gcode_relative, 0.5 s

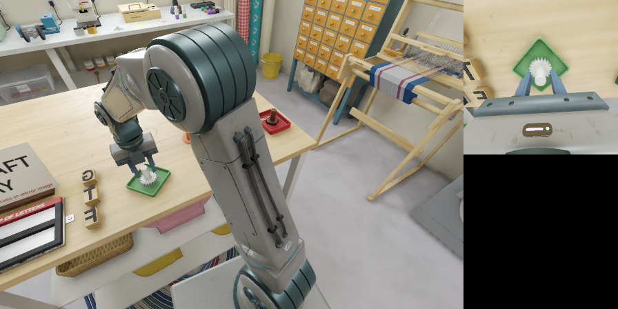R 469 210 55, 0 0 -100, 10 -99 0, 38. Base. Head -23 47. Camera -18 120 568, 63 -26 -73, -38 -92 0

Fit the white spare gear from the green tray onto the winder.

G91 G1 X-0.1 Y0.1 Z7.6 A0.0 B0.0 C0.0 S0.0
